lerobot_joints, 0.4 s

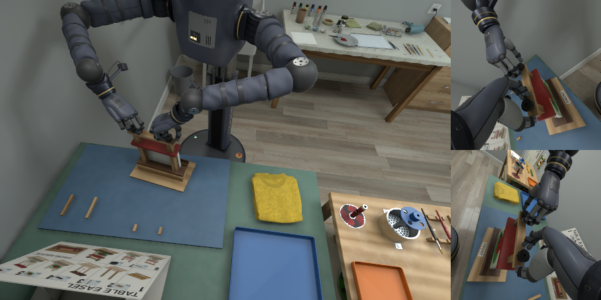R joints 87 37 -94 92 106 -51 -32, 539 -60 298, 0 0 -100, 17 99 0, 44, tips 15 17 124, 24 76 126, 7 76 125, -10 41 65, -22 39 59. L joints 96 42 -107 102 104 -41 -20, 517 81 296, 0 1 -100, -30 95 1, 45, tips 15 -17 125, 24 -77 126, 6 -76 126, -10 -41 65, -21 -40 59. Torso joints 783. Base. Camera 920 458 922, -57 -22 -80, -43 90 6
{"right_j1.pos": 86.7, "right_j2.pos": 36.9, "right_j3.pos": -94.0, "right_j4.pos": 92.3, "right_j5.pos": 105.7, "right_j6.pos": -51.4, "right_j7.pos": -32.0, "right_grip.pos": 46, "right_thumb_x.pos": 14.9, "right_thumb_y.pos": 17.2, "right_thumb_z.pos": 124.0, "right_index_x.pos": 23.9, "right_index_y.pos": 76.4, "right_index_z.pos": 125.8, "right_middle_x.pos": 6.7, "right_middle_y.pos": 76.4, "right_middle_z.pos": 125.4, "right_ring_x.pos": -10.3, "right_ring_y.pos": 40.6, "right_ring_z.pos": 64.9, "right_little_x.pos": -21.5, "right_little_y.pos": 39.0, "right_little_z.pos": 59.2, "left_j1.pos": 96.0, "left_j2.pos": 42.0, "left_j3.pos": -107.1, "left_j4.pos": 101.9, "left_j5.pos": 103.7, "left_j6.pos": -40.9, "left_j7.pos": -20.0, "left_grip.pos": 47, "left_thumb_x.pos": 14.8, "left_thumb_y.pos": -16.8, "left_thumb_z.pos": 124.6, "left_index_x.pos": 24.2, "left_index_y.pos": -76.6, "left_index_z.pos": 125.6, "left_middle_x.pos": 6.0, "left_middle_y.pos": -76.5, "left_middle_z.pos": 125.7, "left_ring_x.pos": -9.8, "left_ring_y.pos": -40.9, "left_ring_z.pos": 65.4, "left_little_x.pos": -21.4, "left_little_y.pos": -39.9, "left_little_z.pos": 58.7, "t1.pos": 783.0, "forward.pos": 0.0, "left.pos": 0.0, "turn_left.pos": 0.0}

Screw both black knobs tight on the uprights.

{"right_j1.pos": 82.6, "right_j2.pos": 28.6, "right_j3.pos": -87.9, "right_j4.pos": 76.1, "right_j5.pos": 118.4, "right_j6.pos": -72.1, "right_j7.pos": -70.0, "right_grip.pos": 46, "right_thumb_x.pos": 15.0, "right_thumb_y.pos": 17.2, "right_thumb_z.pos": 124.0, "right_index_x.pos": 23.8, "right_index_y.pos": 76.3, "right_index_z.pos": 125.8, "right_middle_x.pos": 6.7, "right_middle_y.pos": 76.8, "right_middle_z.pos": 125.3, "right_ring_x.pos": -10.4, "right_ring_y.pos": 40.7, "right_ring_z.pos": 65.1, "right_little_x.pos": -20.8, "right_little_y.pos": 39.2, "right_little_z.pos": 59.3, "left_j1.pos": 94.1, "left_j2.pos": 43.1, "left_j3.pos": -105.7, "left_j4.pos": 112.7, "left_j5.pos": 65.0, "left_j6.pos": -45.8, "left_j7.pos": 39.3, "left_grip.pos": 47, "left_thumb_x.pos": 14.9, "left_thumb_y.pos": -16.6, "left_thumb_z.pos": 124.7, "left_index_x.pos": 24.2, "left_index_y.pos": -76.7, "left_index_z.pos": 125.5, "left_middle_x.pos": 6.0, "left_middle_y.pos": -76.5, "left_middle_z.pos": 125.6, "left_ring_x.pos": -9.9, "left_ring_y.pos": -39.8, "left_ring_z.pos": 65.7, "left_little_x.pos": -21.5, "left_little_y.pos": -38.9, "left_little_z.pos": 59.6, "t1.pos": 788.2, "forward.pos": 0.0, "left.pos": 0.0, "turn_left.pos": 0.0}
